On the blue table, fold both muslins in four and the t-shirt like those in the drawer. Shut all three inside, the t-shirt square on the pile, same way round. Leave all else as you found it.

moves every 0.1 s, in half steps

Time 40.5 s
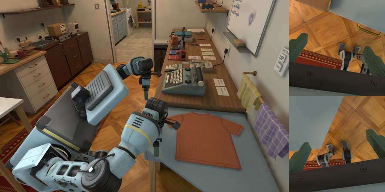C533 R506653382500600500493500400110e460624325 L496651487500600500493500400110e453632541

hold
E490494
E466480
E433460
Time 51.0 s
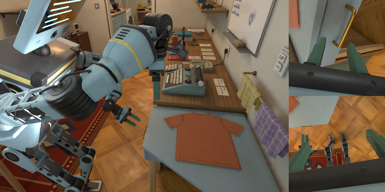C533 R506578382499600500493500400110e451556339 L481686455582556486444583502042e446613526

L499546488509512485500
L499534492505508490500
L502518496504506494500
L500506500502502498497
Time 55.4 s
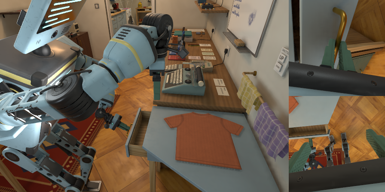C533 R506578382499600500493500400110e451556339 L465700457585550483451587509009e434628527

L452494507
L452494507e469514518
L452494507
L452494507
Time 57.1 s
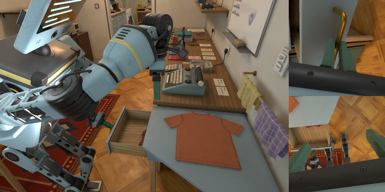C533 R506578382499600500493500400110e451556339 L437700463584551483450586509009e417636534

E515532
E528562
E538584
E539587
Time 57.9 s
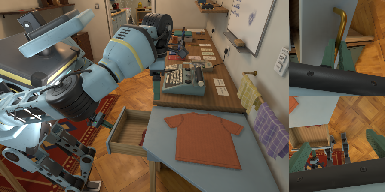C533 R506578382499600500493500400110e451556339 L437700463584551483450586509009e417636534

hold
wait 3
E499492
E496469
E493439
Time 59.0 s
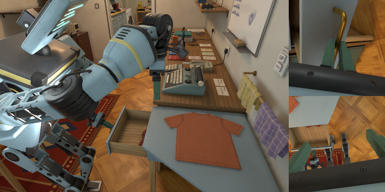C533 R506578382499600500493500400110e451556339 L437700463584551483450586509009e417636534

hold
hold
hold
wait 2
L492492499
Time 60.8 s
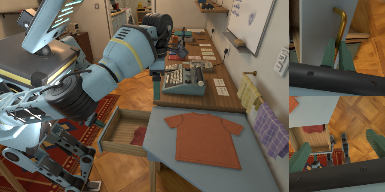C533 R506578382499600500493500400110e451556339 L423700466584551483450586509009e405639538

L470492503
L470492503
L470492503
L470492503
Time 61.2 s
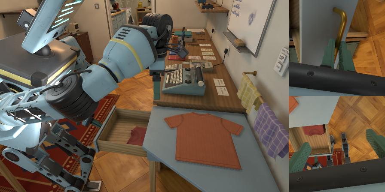C533 R506578382499600500493500400110e451556339 L417700467585551483450586509009e402640538

L470492503e475502506
L470492503e471502507
L472492503e475502508
L476492502e482500504
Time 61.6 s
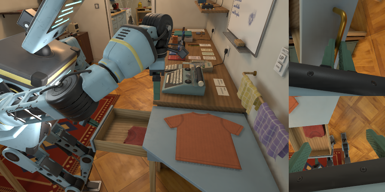C533 R506579382499600500493500400110e451557339 L412700468585551483450586510009e397640539

L482492502
hold
hold
hold
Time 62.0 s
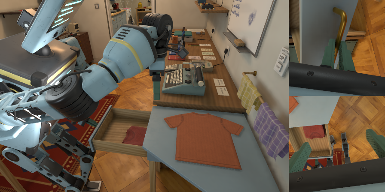C533 R506579382499600500493500400110e451556339 L410700469584551483450586510009e396640539

L492492499
L490492499
L488492501
L486492501
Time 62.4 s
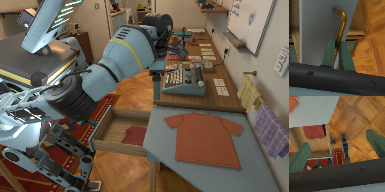C533 R506578382499600500493500400110e451556339 L409700469584551483450586510009e395640539

L482492500
L482492502
L480492502
L482492502e482500504
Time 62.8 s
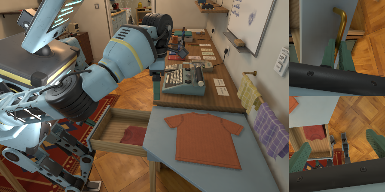C533 R506578382499600500493500400110e451556339 L406700469585551483450586510009e394641539

L482492500e477500506
L482492500e477498506
L480492502
L480492502
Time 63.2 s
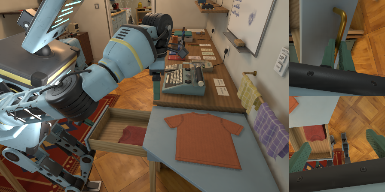C533 R506578382499600500493500400110e451556339 L403700470585551483450586510009e390641540

L482492500
L482492500
L480492500
L480492500
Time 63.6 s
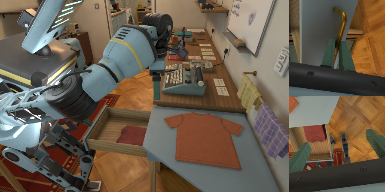C533 R506578383499600500493500400110e451556339 L401700470585551483450586510009e388641540

L482492500
L482492500
L484492501
L488492499
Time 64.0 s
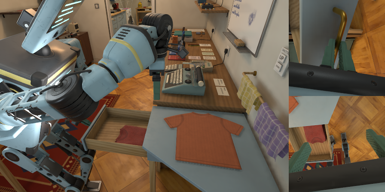C533 R506578382499600500493500400110e451556339 L398700471585551483450586510009e387641540

L490492499
hold
hold
hold
L506492497
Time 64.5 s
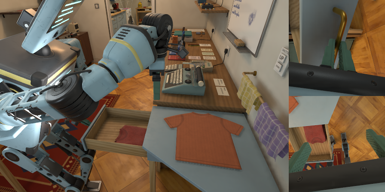C533 R506578382499600500493500400110e451556339 L398700471584551483450586510009e387641540

L519492494
L537492489
L547492488e526498500
L555492487e530498499
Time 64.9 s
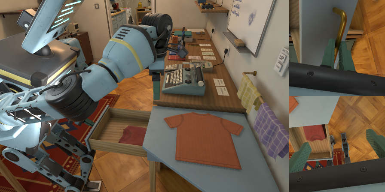C533 R506578382499600500493500400110e451556339 L406700469584552483449586510009e390640541

L560492485e528496501
L560494485e526494498
L560494485e526496498
L562494485e526496498
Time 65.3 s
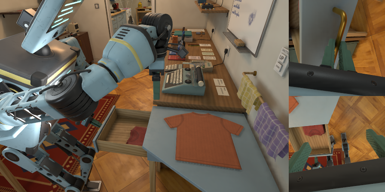C533 R506578383499600500493500400110e451556339 L418700467584551483449586510009e396639541

L562494485e528496497
L562494485
L562494485
L562494485
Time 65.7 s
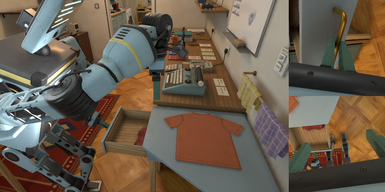C533 R506578382499600500493500400110e451556339 L431700464584551483449586510009e402638540

L560494485
L560494485e529496493
L560494485e533496491
L560496485
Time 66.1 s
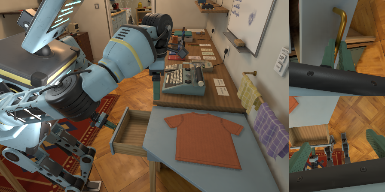C533 R506578382499600500493500400110e451556339 L444700462584551483450586510009e408637539

L562496485
L560496485
L560496485
L560496485e529494489
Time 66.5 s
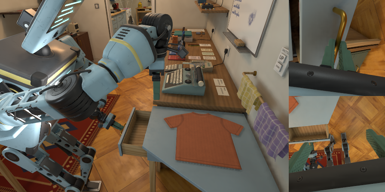C533 R506578383499600500493500400110e451556339 L457700459584551483450586509009e413637537

L562496485e531494487
L562496485e529496487
L560496485e525496486
L559496487e525496486
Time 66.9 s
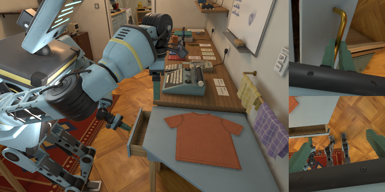C533 R506578382499600500493500400110e451556339 L470700457584551483450586509009e420635534

L559496487e526496484
L557496487e524496484
L551496489e521496486
L541496490
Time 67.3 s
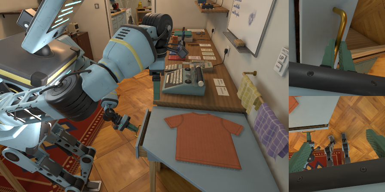C533 R506579382499600500493500400110e451556339 L481700454584551483450586509009e425635530

L529496493
L514496495
hold
hold
L504496496
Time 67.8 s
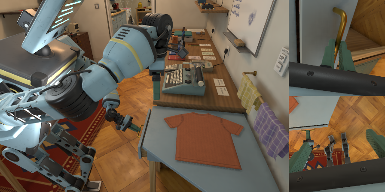C533 R506578382499600500493500400110e451556339 L484700454584551483450586509009e426634529

L508498497
L512498495
L514498495
L514498495
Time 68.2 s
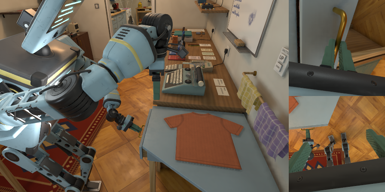C533 R506578382499600500493500400110e451556339 L486700453585551483450586509009e427634528

L516498495
L516498495
L516498495
L514498495
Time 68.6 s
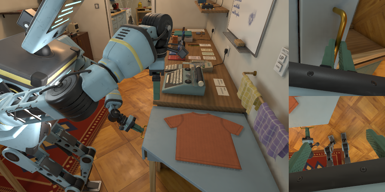C533 R506578382499600500493500400110e451556339 L490700453585551483450586509009e428634527

L514498495
L512498495
L508498497
L504498496
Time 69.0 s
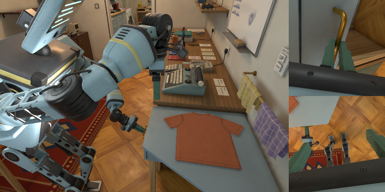C533 R506578382499600500493500400110e451556339 L492700452585551483450586509009e429634526

hold
hold
hold
L500498498500502498524
hold
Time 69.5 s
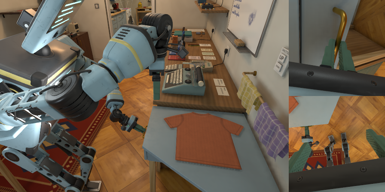C533 R506578382499600500493500400110e451556339 L493699452585550483451586509016e429634526

hold
hold
hold
hold
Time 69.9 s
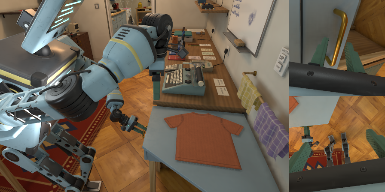C533 R506578382499600500493500400110e451556339 L492699452585550483451587510033e429634526

hold
hold
R496502498 L484492505
R492506495e495498486 L463480507e492492517
R489510491e494496477 L449470509e488488525
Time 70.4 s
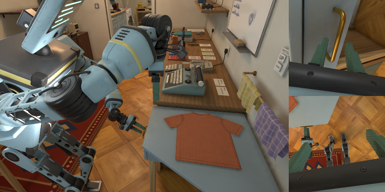C533 R505579382499600500493500400110e451556338 L488698453585550483451587510033e428633528

R487512487e492498473 L445462511500498500500e483488529
R485514485500500498500e491500467 L455458514493492507500
R483518484500500496491e485494461 L469456513489488513500
R481520484501500494500e484492458 L477452512484484517500
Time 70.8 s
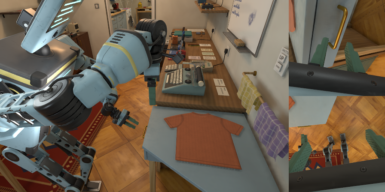C533 R502582379501600500493500400101e448556330 L478688455583554485446584503033e425630535

R482522482499500494500e480492458 L479450512484482521500
R482520482e481496462 L483448513484482521500
R482522480500500496489 L483452513482482520500
R482522480501500494500 L487450511482482518500
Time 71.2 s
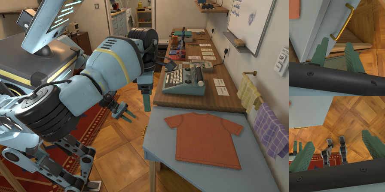C533 R498587375505600499493500400090e444556321 L474677458575565487434574485033e425625540

R480524480501500494500 L489450511484482519500
R480524482500500496500 L489450511484482521500
R480524482500500496490 L489452509482482520500
R482524482499500494500 L491454507482482518500
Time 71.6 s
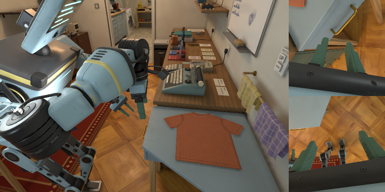C533 R493593371510600499493500400080e441559313 L471666460566574488427560466033e425620543

R481524484499500494500 L491456509484482519500
R481524484500500496500 L489456507486478517500e514478503
R481524484500500496491 L491456507489474513500
R482524482 L495462508491474511500
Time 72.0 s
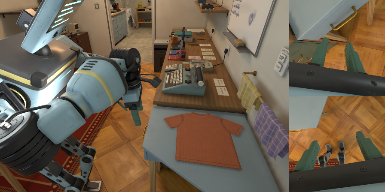C533 R489598367514599499493500400071e437562307 L469656462559580490428546448033e428615544

R481522484500500498500 L498476504493482509500
R489512493500500498500
R496504498
hold
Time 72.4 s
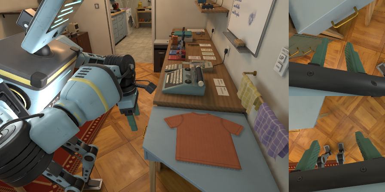C533 R486601365515599499493500400071e435564304 L469653463556582492431542441033e429615543

hold
hold
B505503498
B514509496
B525515493
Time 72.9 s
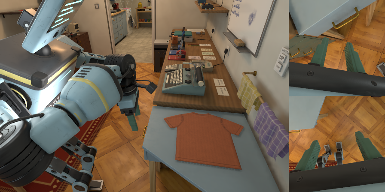C533 R488601365516599499492500400071e437564305 L471653463556582492430542442033e432615544

L506504504 B534521491
B542525488
B548528486
B552531485
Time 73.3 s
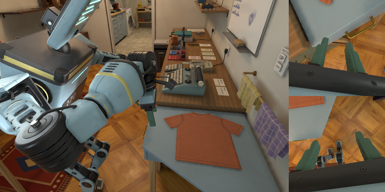C533 R505601370515599498489500401071e451564311 L491653469556582490428542444033e455615551

B554533485
B554533485
B553532485
B549529486
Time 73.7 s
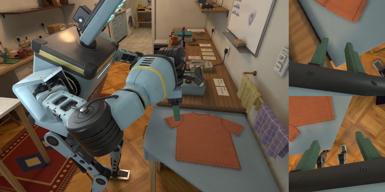C533 R528601377515599497484500401071e471564320 L519653476555582487426542448033e486615559

B543525488
B536521490
B528517492
B518511495
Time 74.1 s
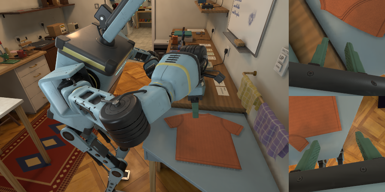C533 R544601380515599497481500402071e485564325 L538654479555582485424541450033e508615563

B508505498
hold
hold
hold
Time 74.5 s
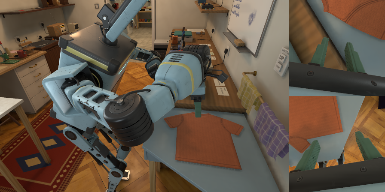C533 R545601380515599497481500402071e487564326 L540653479555582485424542450033e511615564

hold
hold
hold
hold
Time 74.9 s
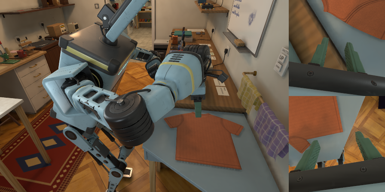C533 R546601380515599497481500402071e487564326 L540653479555582485424542450033e511615564

R500504500e504510500 L500504500
R502518500e512544500 L500516498e478558493
R502534500500500502500e520578501 L496540500500500504500e464600489
R500546500e522594503 L492564504502500508500e474592493
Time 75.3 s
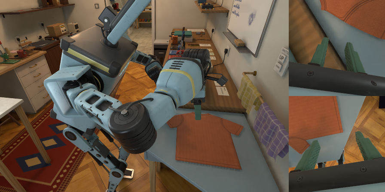C533 R546606380514599497481500402071e489573326 L539658479553583485423540450033e506626563

R500550500e520596503 L490574502502500508500e486568498
R500550500e516586503 L490572502500500506500e492552500
R500544500e514574504 L490562502500500504500e496548502
R500540500e514572506 L490558502502500504500e498548500
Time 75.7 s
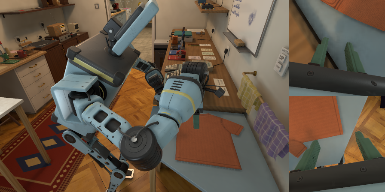C533 R546617380514599497481500402071e493593326 L537674480549586486421537451033e504639563

R500538500e512568506 L492552502502500504500e500546498
R500534500500500498500e512566508 L494554502502500506500e500546498
R504524500e512550506 L494562502e498546498
R506502502e502500500 L504502500500500500500e504504498
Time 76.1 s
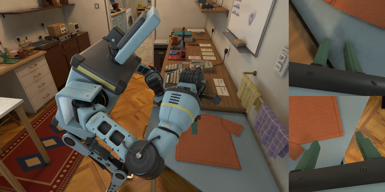C533 R545623380515599497481500402071e496606328 L536676480549586485421536450029e506647563

R506494502e496480498 L504494500500500500500e496486500
hold
L502500500500500496495e498498500
Le504508500
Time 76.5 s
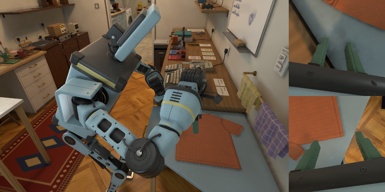C533 R546623380515599497481500402071e495603327 L537676480548586485421536450030e505644563

Le508508500
Le508508500
L500500500500500500500
E491498
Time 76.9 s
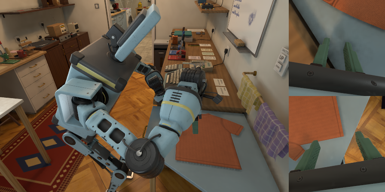C533 R546623380515599497481500402071e495603327 L537675480549586485421536450029e505644563

E475495
E463493
E467494
hold
